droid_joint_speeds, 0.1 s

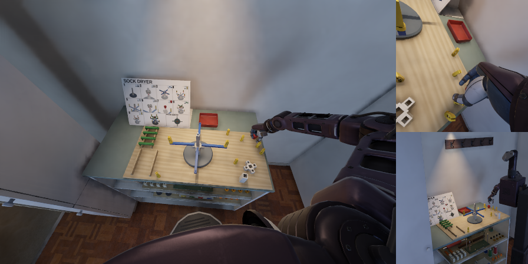R joints 85 71 -124 87 88 -28 7, 448 -391 121, -24 -3 -97, 95 20 -24, 13, tips 13 22 104, 13 57 106, 5 36 62, -8 34 56, -18 33 50. Torso joints 896. Base. Camera 124 -18 708, 59 -12 -80, -20 -98 0

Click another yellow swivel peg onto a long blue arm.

[-1.17, 0.15, 1.07, -0.58, 2.06, 0.40, -2.83, 0.84, 0.000, 0.000, 0.000, 0.000, 0.000, 0.000, 0.000, 0.000, 0.000, 0.000, 0.000, 0.000, 0.000, 0.000, 0.000, 0.000, 0.000, 0.000, 0.00]
